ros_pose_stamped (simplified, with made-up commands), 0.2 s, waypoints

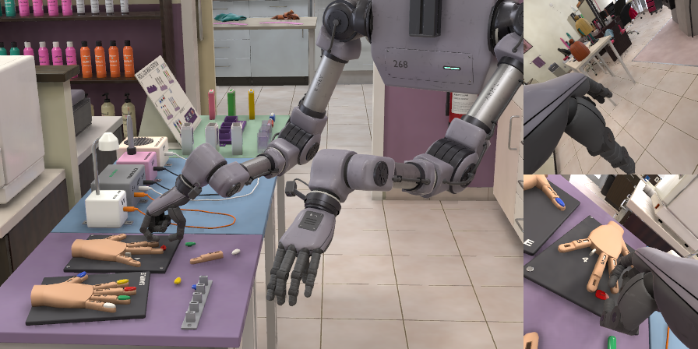R 435 -500 27, 1 -1 -100, 45 -89 1, 9, tips 16 30 108, 22 63 109, 5 44 74, -11 40 66, -27 38 59. L 675 17 138, 14 -4 -99, -99 -11 -14, 96, tips 15 12 123, 26 -105 124, 5 -106 125, -16 -106 122, -40 -102 103. Base. Camera 1730 704 739, -78 -55 -30, -57 82 -2
right_pose: {position: {x: 0.4347, y: -0.4998, z: 0.0270}, orientation: {x: 0.973, y: 0.233, z: 0.001, w: 0.006}}
right_gripper: {position: 0.0086}
right_thumb: {thumb_x: 0.0156, thumb_y: 0.0296, thumb_z: 0.1080}
right_index: {index_x: 0.0223, index_y: 0.0629, index_z: 0.1091}
right_middle: {middle_x: 0.0050, middle_y: 0.0436, middle_z: 0.0741}
right_ring: {ring_x: -0.0113, ring_y: 0.0401, ring_z: 0.0660}
right_little: {little_x: -0.0272, little_y: 0.0381, little_z: 0.0590}
left_pose: {position: {x: 0.6751, y: 0.0173, z: 0.1385}, orientation: {x: -0.741, y: 0.668, z: -0.065, w: 0.033}}
left_gripper: {position: 0.0960}
left_thumb: {thumb_x: 0.0150, thumb_y: 0.0120, thumb_z: 0.1231}
left_index: {index_x: 0.0259, index_y: -0.1055, index_z: 0.1244}
left_middle: {middle_x: 0.0050, middle_y: -0.1062, middle_z: 0.1253}
left_ring: {ring_x: -0.0161, ring_y: -0.1063, ring_z: 0.1217}
left_little: {little_x: -0.0397, little_y: -0.1020, little_z: 0.1032}
base: {forward: 0.0000, left: 0.0000, turn_left: 0.000}

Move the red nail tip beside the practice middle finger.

right_pose: {position: {x: 0.4369, y: -0.5002, z: 0.0230}, orientation: {x: 0.973, y: 0.233, z: 0.001, w: 0.006}}
right_thumb: {thumb_x: 0.0157, thumb_y: 0.0297, thumb_z: 0.1080}
right_index: {index_x: 0.0225, index_y: 0.0629, index_z: 0.1090}
right_middle: {middle_x: 0.0050, middle_y: 0.0436, middle_z: 0.0742}
right_ring: {ring_x: -0.0114, ring_y: 0.0405, ring_z: 0.0660}
right_little: {little_x: -0.0272, little_y: 0.0381, little_z: 0.0591}
left_pose: {position: {x: 0.6752, y: 0.0175, z: 0.1385}, orientation: {x: -0.741, y: 0.668, z: -0.065, w: 0.033}}
left_index: {index_x: 0.0259, index_y: -0.1054, index_z: 0.1244}
base: {forward: 0.0001, left: 0.0000, turn_left: 0.000}
